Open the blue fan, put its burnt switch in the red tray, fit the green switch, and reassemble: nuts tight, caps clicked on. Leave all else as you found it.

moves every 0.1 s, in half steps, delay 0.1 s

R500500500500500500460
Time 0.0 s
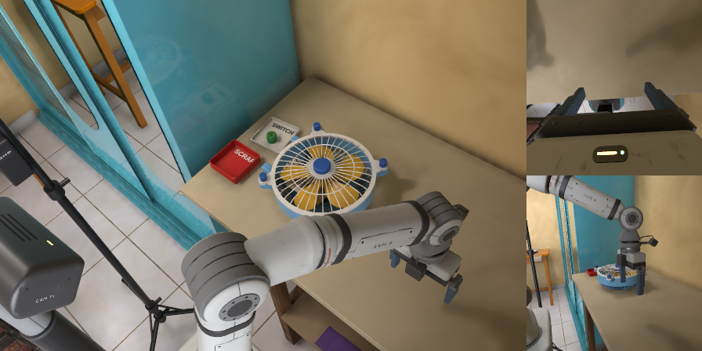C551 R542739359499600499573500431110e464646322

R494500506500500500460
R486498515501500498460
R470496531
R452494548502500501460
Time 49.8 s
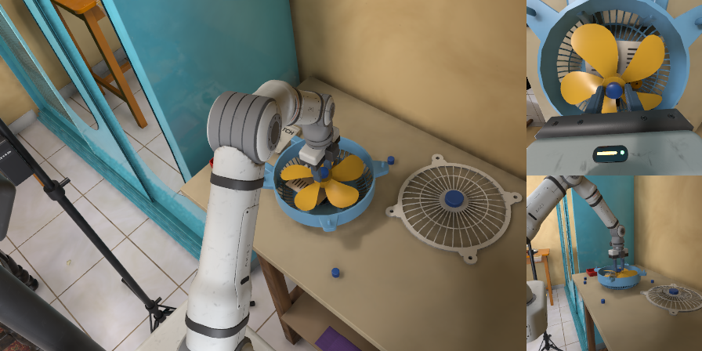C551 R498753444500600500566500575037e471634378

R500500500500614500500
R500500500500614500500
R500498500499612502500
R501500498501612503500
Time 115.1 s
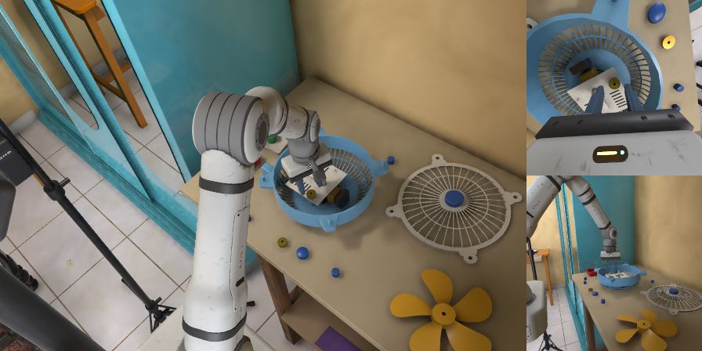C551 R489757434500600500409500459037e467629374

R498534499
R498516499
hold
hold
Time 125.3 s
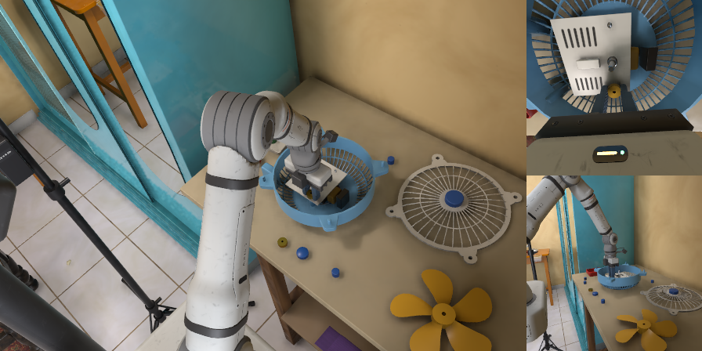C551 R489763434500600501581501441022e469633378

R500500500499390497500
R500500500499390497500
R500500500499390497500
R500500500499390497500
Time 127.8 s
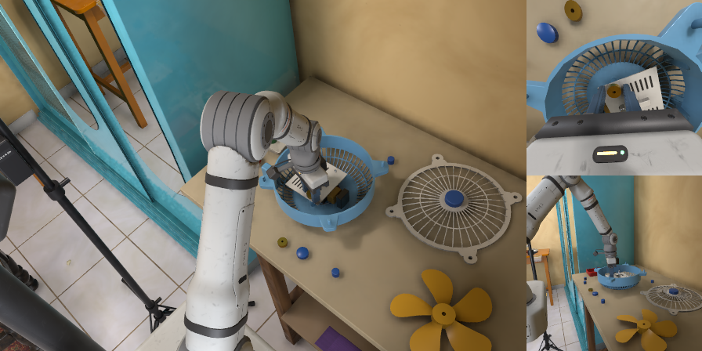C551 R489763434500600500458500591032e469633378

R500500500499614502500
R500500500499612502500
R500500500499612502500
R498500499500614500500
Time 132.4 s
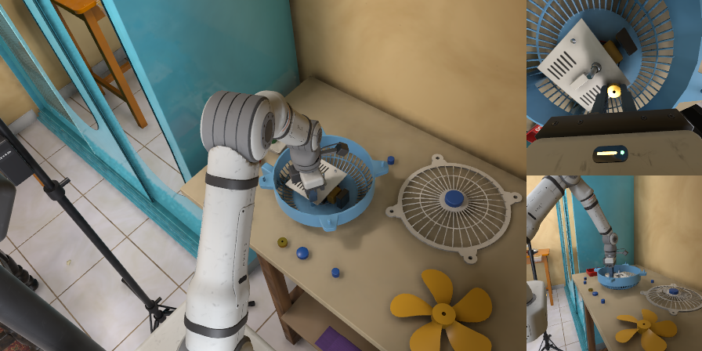C551 R489763434499600500535500406022e469633378

R500500500501390498500
R500500500501390498500
R500500500501390498500
R500500500501390498500
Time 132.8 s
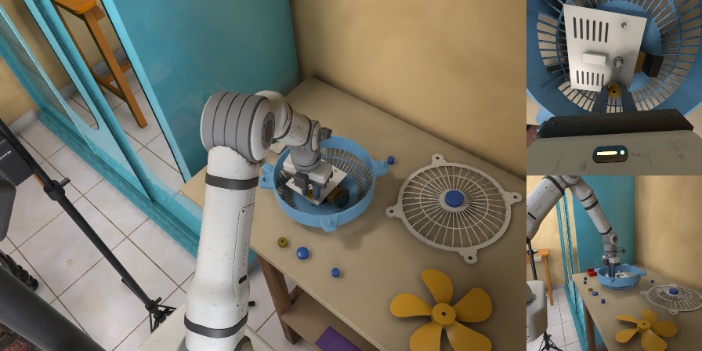C551 R489763434500600500591500459022e469633378

R500500500501390498500
R500500500501392498500
R499500502501392498500
R499500502501390498500
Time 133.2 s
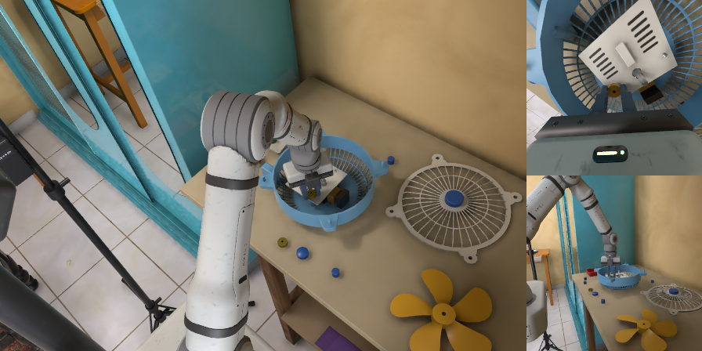C551 R489763434499600500596501527022e469633378

R499500502501390498500
R499500502501390498500
R499500502503390499500
R500500500503390499500
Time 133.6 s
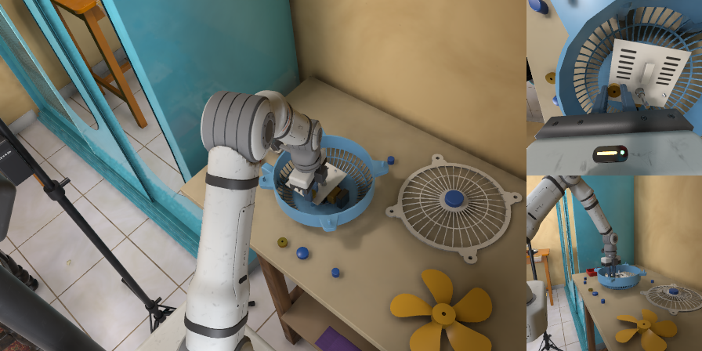C551 R489763434499600499540501592022e469633378

R500500500503392499500
R500500500503392499500
R498500499503398499500
R498500499503408499500
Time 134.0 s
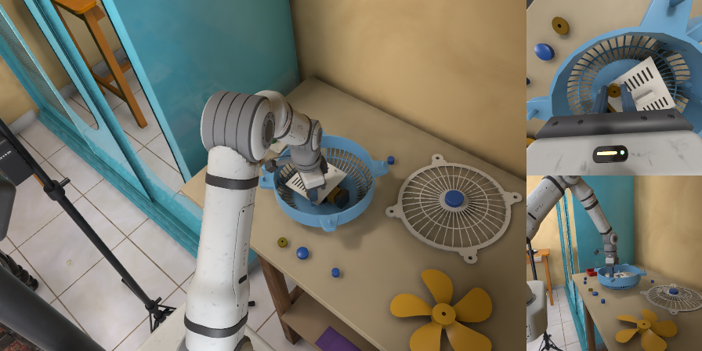C551 R489763434500600499463500593022e469633378

R498500499501430498500
R498500499501454498510
R498500499500478500500
hold
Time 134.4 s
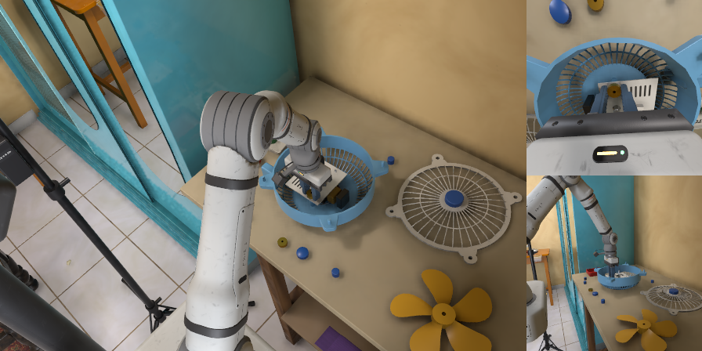C551 R489763434500600500426500568028e469633378

hold
hold
hold
R500500500502530501500
R500500500502560501500
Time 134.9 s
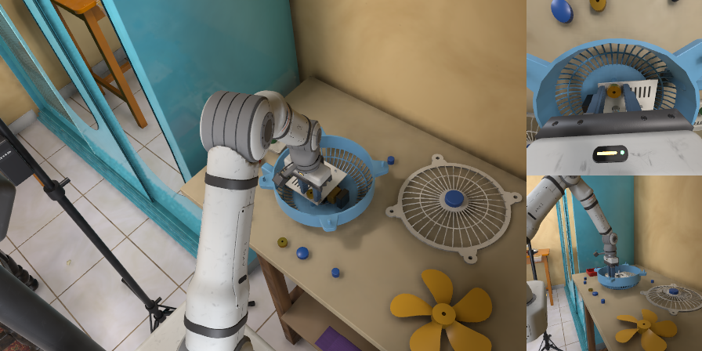C551 R489763434500600500427500568032e469633378

R500500500500584500500
R500498500500596500500
R500500500500602500500
R501500498499604502500
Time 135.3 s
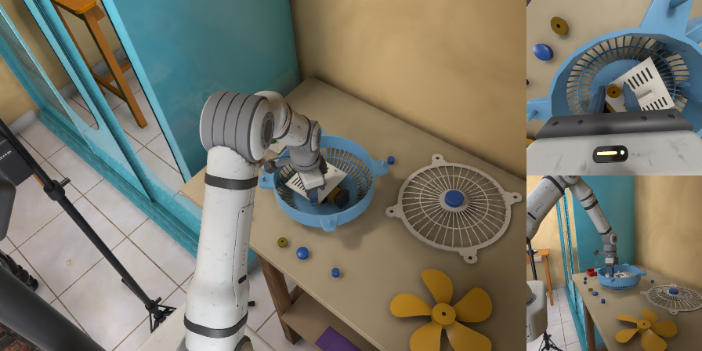C551 R489763435500600501481499598032e469633378

R500500500499604502500
R500500500500604500500
R500500500500604500500
R500498500501604503500
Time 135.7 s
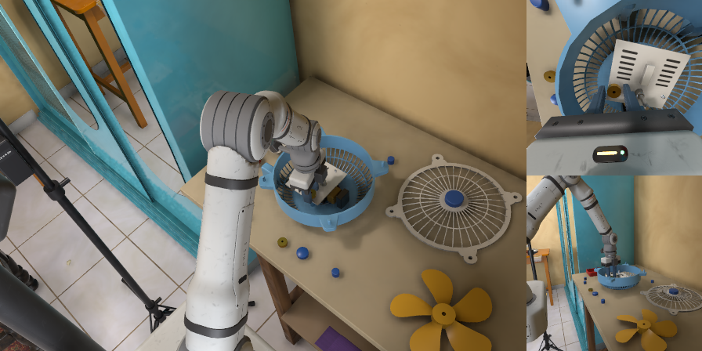C551 R489763434500600500554500584032e469633378

R500498500501604503500
R500500500500604500500
R498500499500604500500
R498500499499604502500
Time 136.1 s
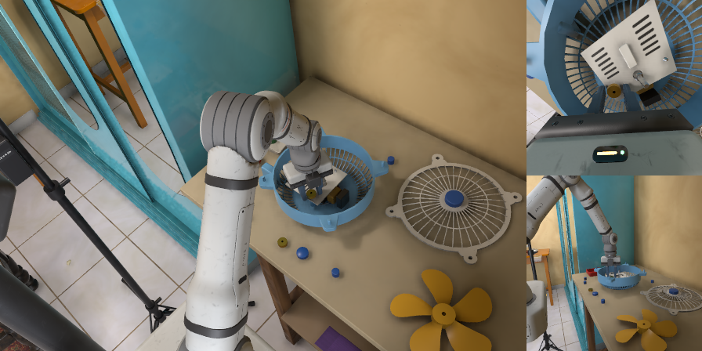C551 R489763434500600500597500525032e469633378

R501500498499604502500
R500500500500604500500
R500500500502604501500
R500498500502604501500
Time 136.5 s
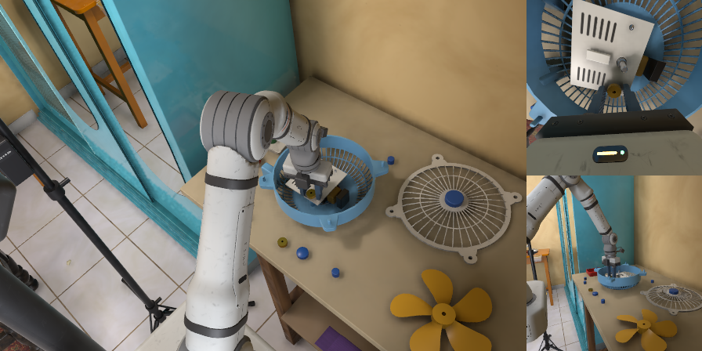C551 R489763434500600500587500452032e469633378

R500498500499604502500
R500500500499602502500
R500500500500592500500
R500500500502574501500
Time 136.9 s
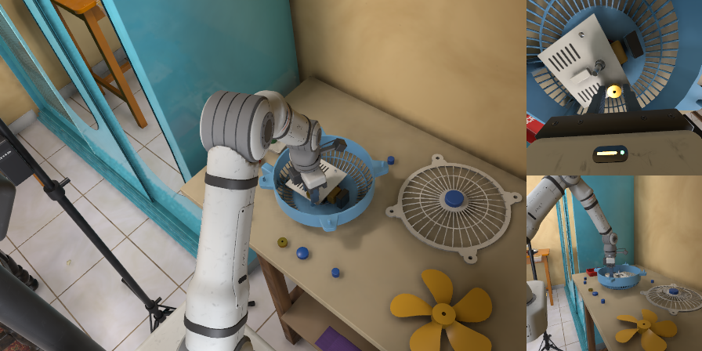C551 R489763434500600500532500405032e469633378

R500500500502544501500
hold
hold
R498498499500500500468
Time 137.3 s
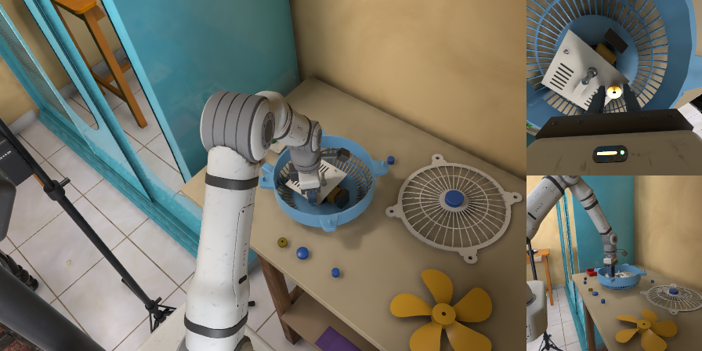C551 R490763434500600501505501400032e469633378

hold
hold
R500500500
hold
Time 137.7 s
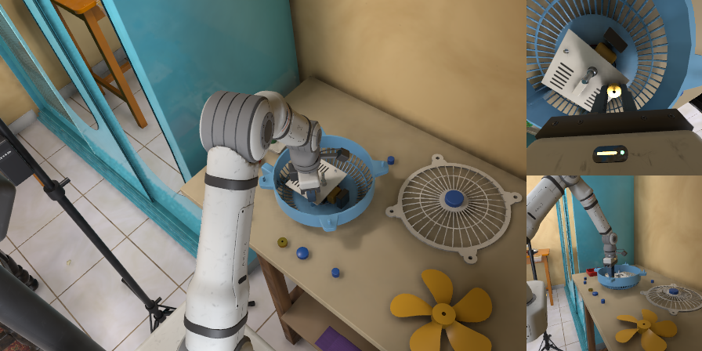C551 R489763434500600501505501400023e469633378

hold
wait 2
R500500500500468500500
R500500500498434499500
R500500500499410497500
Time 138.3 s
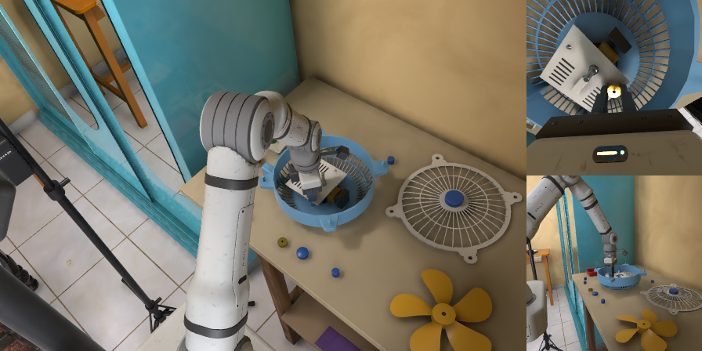C551 R489763434500600500520501402022e469633378

R500500500499398497500
R500500500501390498500
R500500500500388500500
R500500500499388497500
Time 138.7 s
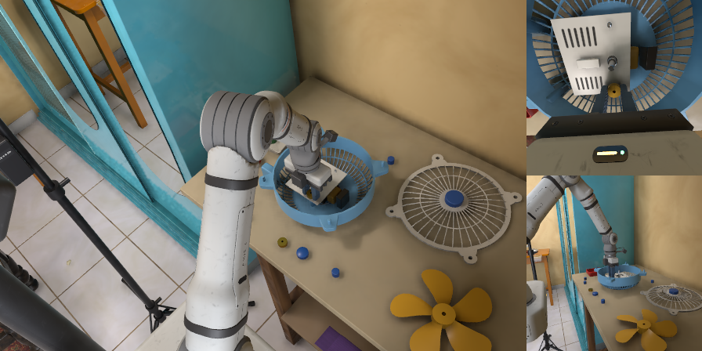C551 R489763434500600500581500441022e469633378

R500500500501388498500
R500500500501390498500
R500500500499390497500
R500500500501388498500
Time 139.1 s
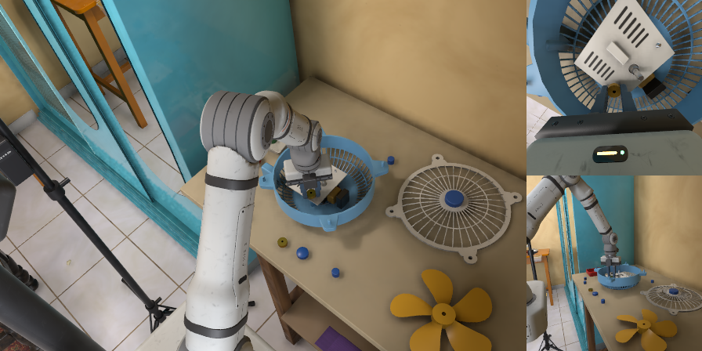C551 R489763434499600500598501518022e469633378

R500500500501388498500
R500500500501388498500
R500500500501390498500
R500500500502396497500
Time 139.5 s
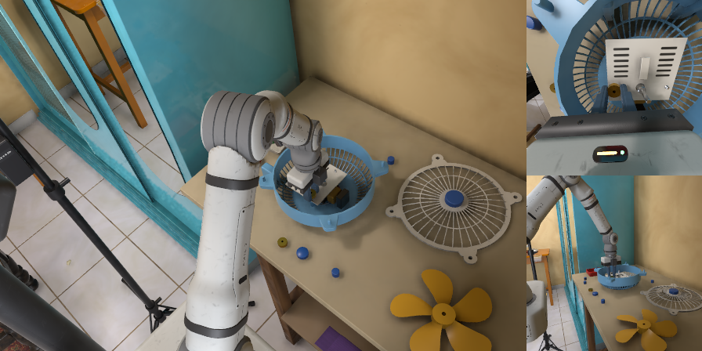C551 R489763434499600500555501584022e469633378

R500500500502406497500
R500500500501428498500
R500500500500454500500
R500498500500478500500
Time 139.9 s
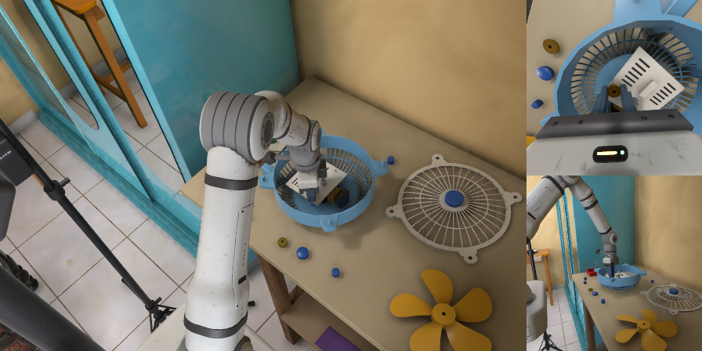C551 R489763434500600500498500600022e469633378

R500494500
hold
hold
hold
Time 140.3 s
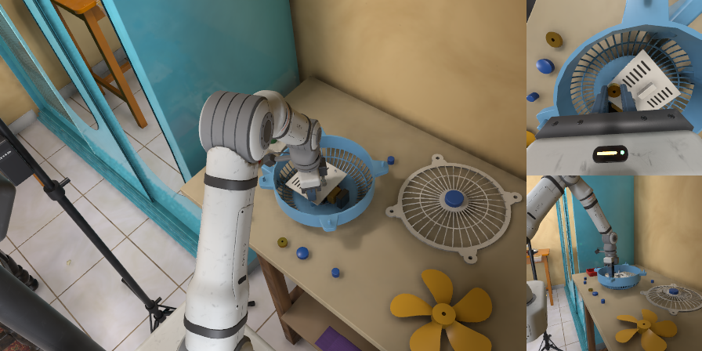C551 R489762434500600500492500600022e469633377

R500486500
R500468500
R498446499
R497432498500504500500
R491440495500518500500
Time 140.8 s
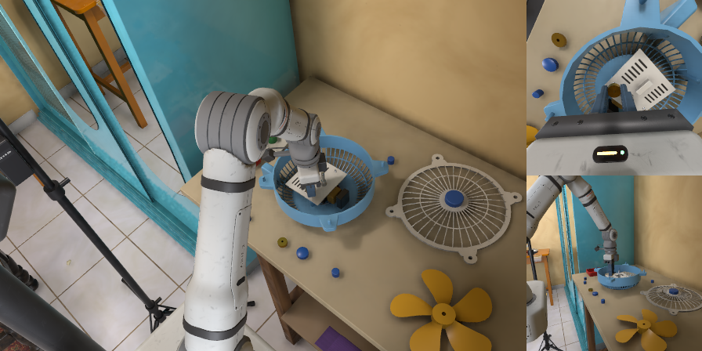C551 R489756434500600500492500600022e467630374

R483460490500538500500
R473480483499562502500
R463490480499580502500
R458496477499588502500
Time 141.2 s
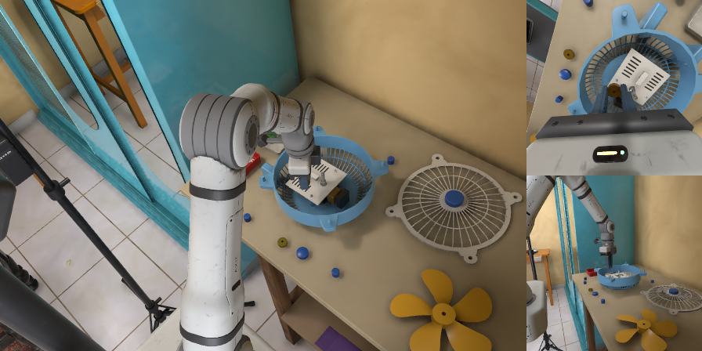C551 R486747432500600500518500598022e464624368

R456500476500592500500
R459500475500594500500
R458500477501594503500
R458500477501592503500
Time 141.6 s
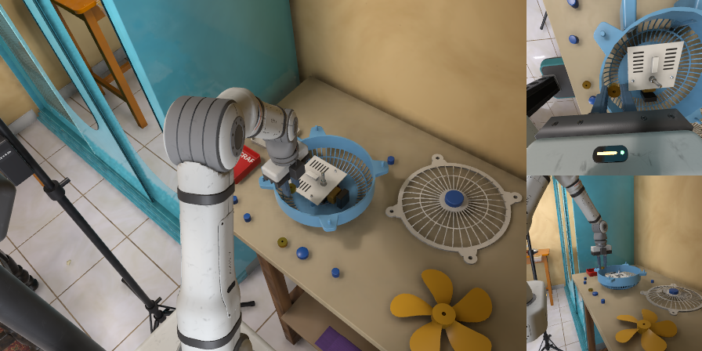C551 R477746428501600500575499566022e459621364

R457500474499592502500
R459502475499592502500
R458508477499594502500
R458524477499594502500
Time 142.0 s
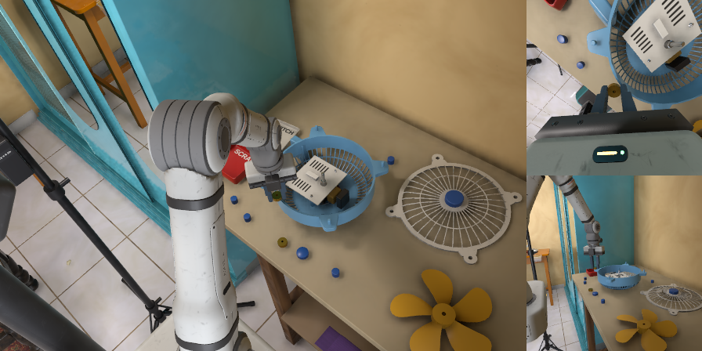C551 R468747423500600500600500506022e455619361

R460544478500590500500
R465574481502576501500
R473594486501560503500
R485592491499538502500
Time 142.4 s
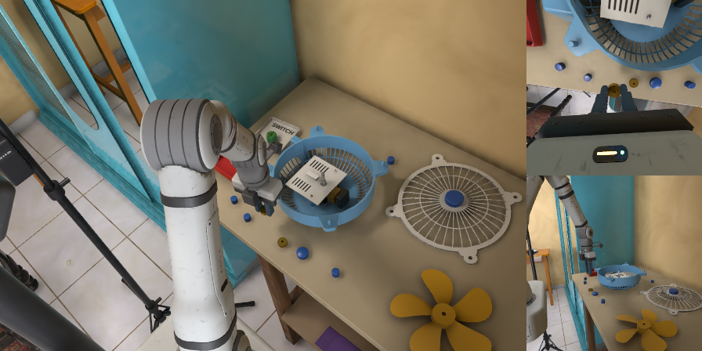C551 R460756418500600500584500446022e453621365

R493576496500518500500
R498554499
R500534500
R500514500
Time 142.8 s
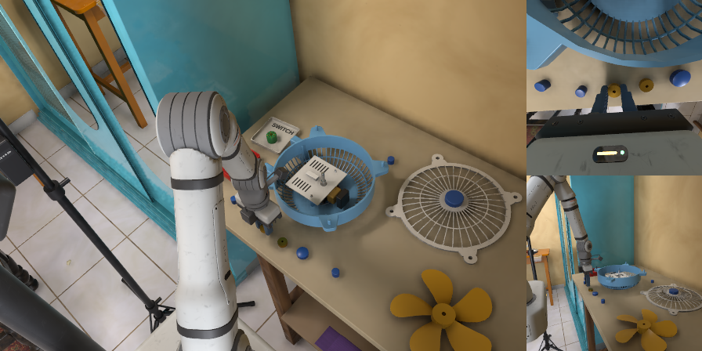C551 R458773417500600500573500431022e453630377

hold
hold
R500504500500500500515
hold
